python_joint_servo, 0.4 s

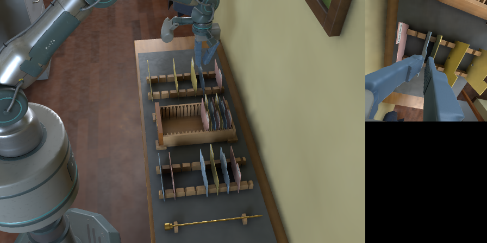R joints -17 47 73 0 61 -65, 670 199 130, -2 -1 -100, -99 13 1, 8. Torso joints 221. Base. Camera 305 -898 1041, 18 66 -73, 97 -26 1
arm.servo_j([-0.301, 0.826, 1.267, -0.001, 1.062, -1.139])
arm.gripper.move(0.008)
torso.move(0.221)
base.move(0.000, 0.000, 0.000)

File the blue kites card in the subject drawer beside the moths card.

arm.servo_j([-0.307, 0.835, 1.258, 0.002, 1.057, -1.134])
arm.gripper.move(0.009)
